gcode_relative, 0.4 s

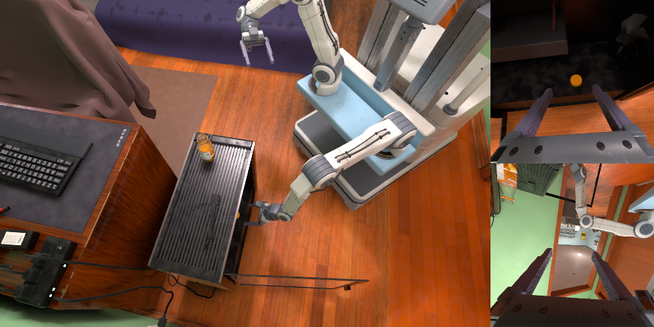R 542 -287 775, 34 94 -7, -94 34 -9, 80. L 833 36 243, 48 -51 -71, -73 -69 0, 80. Camera 985 406 1568, -19 -41 -89, -84 53 -6

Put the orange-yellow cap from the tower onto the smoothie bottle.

T1 G91 G1 X0.0 Y0.8 Z-0.3
T2 G91 G1 X2.4 Y-2.2 Z-3.9
